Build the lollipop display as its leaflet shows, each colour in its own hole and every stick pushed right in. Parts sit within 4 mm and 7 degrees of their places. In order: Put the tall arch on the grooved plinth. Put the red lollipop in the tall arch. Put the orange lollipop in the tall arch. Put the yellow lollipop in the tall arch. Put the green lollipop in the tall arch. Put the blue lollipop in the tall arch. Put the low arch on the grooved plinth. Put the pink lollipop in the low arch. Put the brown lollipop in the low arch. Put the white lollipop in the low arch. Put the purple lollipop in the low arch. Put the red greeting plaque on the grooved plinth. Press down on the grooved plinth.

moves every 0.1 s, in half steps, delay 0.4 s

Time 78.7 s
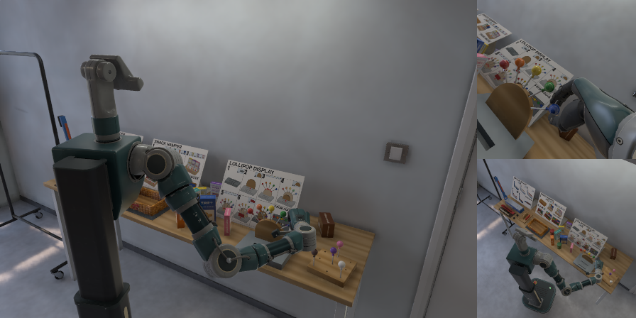C522 R557685536501574567503433574022t514527624i524562625m506565626r490543556l478541551e487660448

R499494498t501500500i499500500m500500499r500500503l500500502
R504482488r500501504l501500502
R503464480i500499500r500500504
R486446490500494496500r500501503
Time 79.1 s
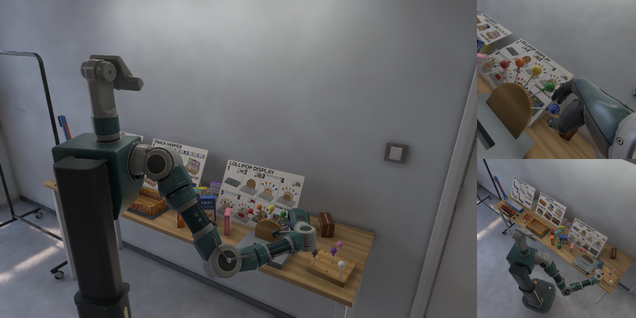C522 R557685536501574567503433574037t515521624i524573625m506573626r490540560l478539555e487660448

R461434510500486489500r500500502l500500502e508482476
R445430529499482485500
R436432541499480485500l500500502
R430440548498478484500
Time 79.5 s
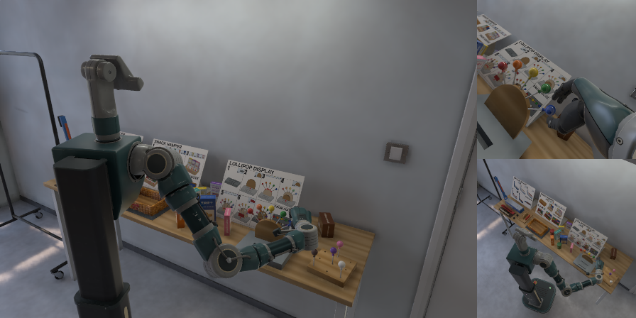C522 R558679533501574567503433574036t515521624i524572625m506573625r490540565l479539557e488658444

R427448549498478484500
R421462551501480485500e513492501
R418476554501480485500
R414492556499480485500
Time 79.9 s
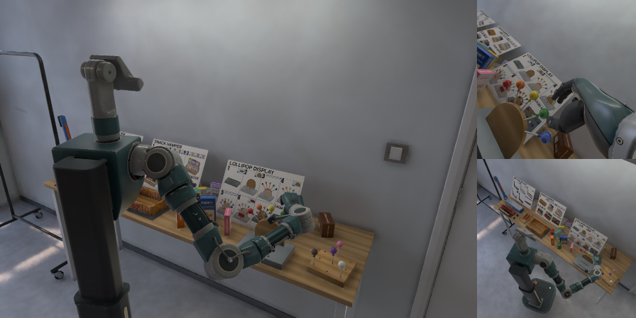C522 R544664541500575566483435574036t515521624i524572625m506573625r490540566l479539560e490655441

R412502556499480485500
R412510556498480484500
R414514556500480483500e514500525
R416518555501478485500e517500528
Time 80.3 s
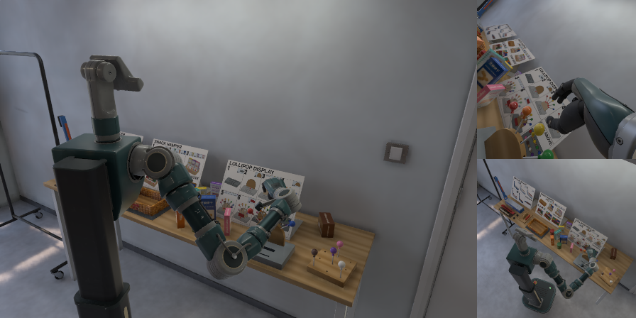C522 R529658551499576565466438571036t515521624i524572625m506573625r490540566l479539560e492654442

R415518553499480485500
R418514550498486490500
R423508546500494496500
R439502536
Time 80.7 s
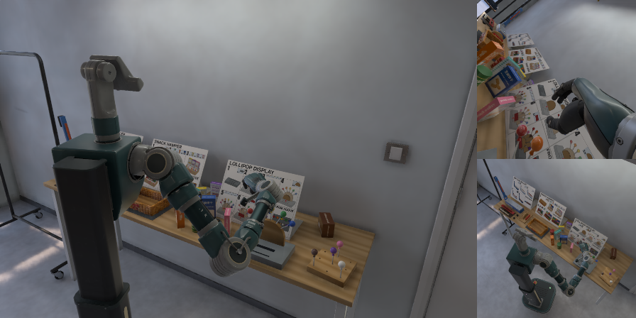C522 R510661563498577564449444565036t515521624i524572625m506573625r490540566l479539560e495654447

R457496522
R478496508
hold
hold
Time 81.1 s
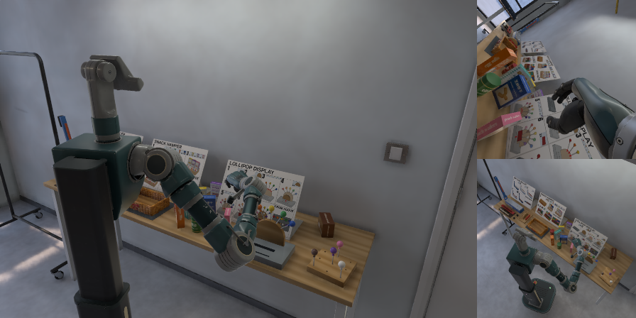C522 R492664575497577563440448561036t515521624i524572625m506573625r490540566l479539560e497655453

R497500499500498500500
hold
hold
hold
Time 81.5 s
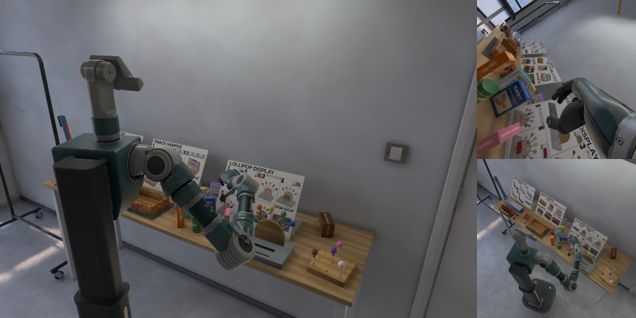C522 R490664576497577564440448561036t515521624i524572625m506573625r490540566l479539560e497655454

hold
R499498498
R499500498
hold
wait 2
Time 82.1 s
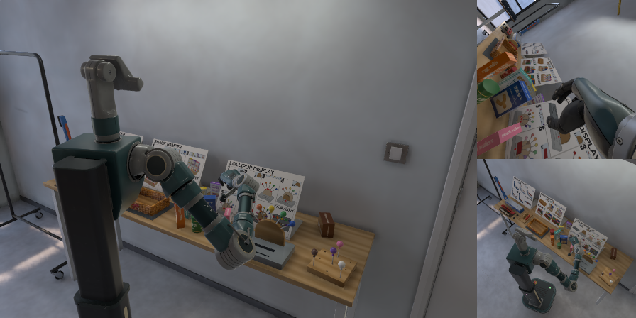C522 R490664576497577563440448561036t515521624i524572625m506573625r490540566l479539560e497655454

B501502500
B503507500
B505514500
R494498500 B508522500
B512530500
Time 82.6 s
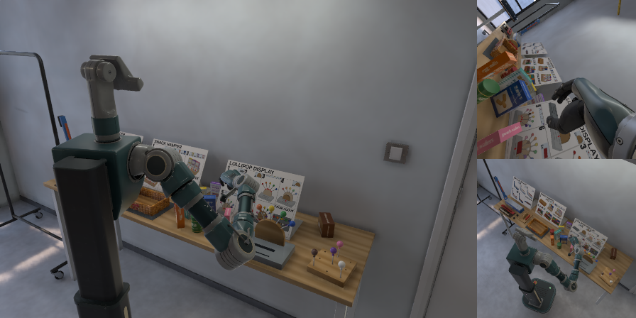C522 R490664576497577563440448561036t515521624i524572625m506573625r490540566l479539560e497656454

B514537499
B516543499
B518548499
B521553499
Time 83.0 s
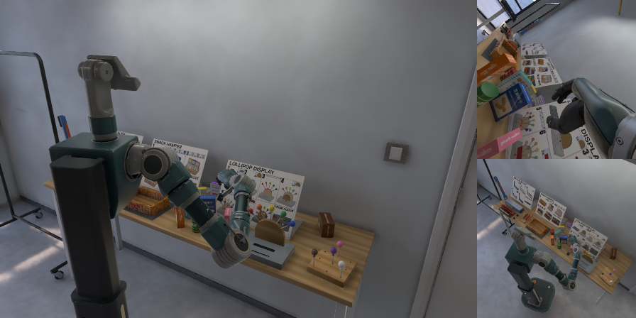C522 R482664581497577564440448560036t515521624i524572625m506573625r490540566l479539560e489655459

B522557499
B524561499
B524564500
B525565499
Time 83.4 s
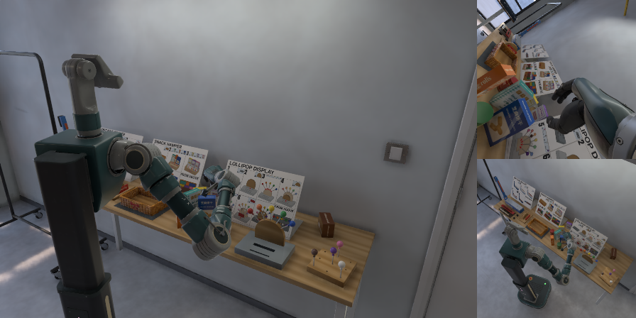C522 R466664590497577564440448561036t515521624i524572625m506573625r490540566l479539560e470655470

B525566499
B526566499
B525565499
B524563499
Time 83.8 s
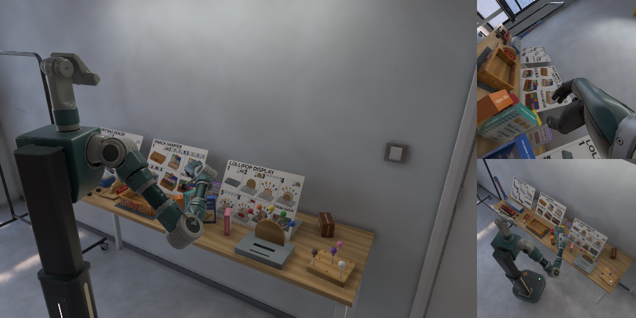C522 R439664608497577563440448561036t515521624i524572625m506573625r490540566l479539560e445655486

B523561499
B522558499
B520553499
B518548500
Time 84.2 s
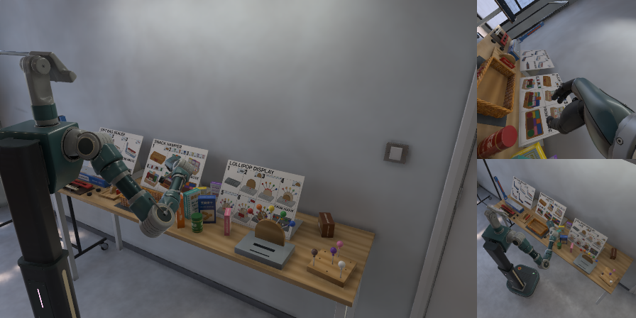C522 R416664622497577563440448561036t515521624i524572625m506573625r490540566l479539560e420655501

B516543500
B514536499
B512529499
B509522500
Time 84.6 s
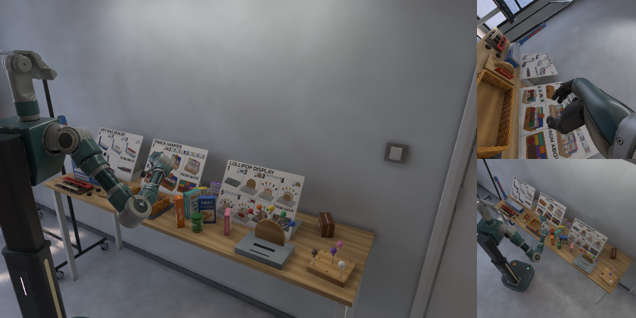C522 R392664637498577563441448561036t515521624i524572625m506573625r490540566l479539560e398655514

B506516500
B503508500
hold
hold
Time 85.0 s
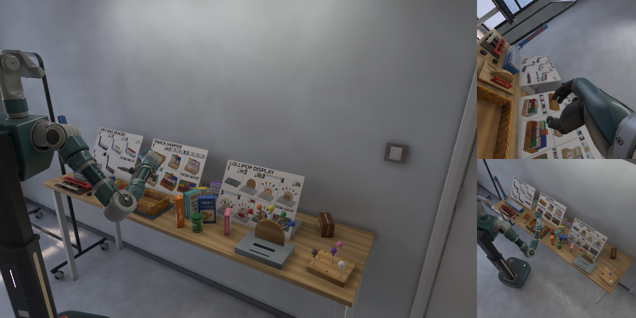C522 R381664644498577563441448561036t515521624i524572625m506573625r490540566l479539560e386656522

hold
hold
hold
hold
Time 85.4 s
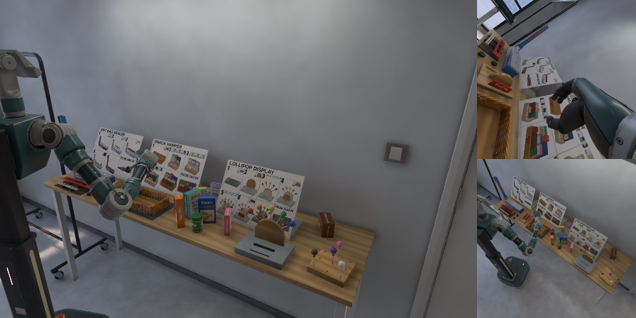C522 R378664645498577564441448561036t515521624i524572625m506573625r490540566l479539560e384655523

hold
hold
R480508510500496496500
R457520522499490492500
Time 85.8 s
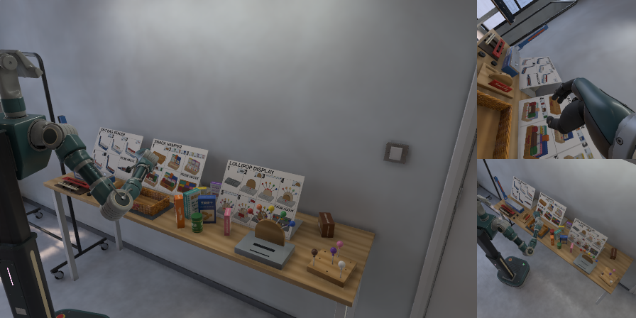C522 R378664645498577564441448561036t515521624i524572625m506573625r490540566l479539560e384655523

R438532534498486490500
R426542541499482485500
R416546544501480485500
R414544545501480485500
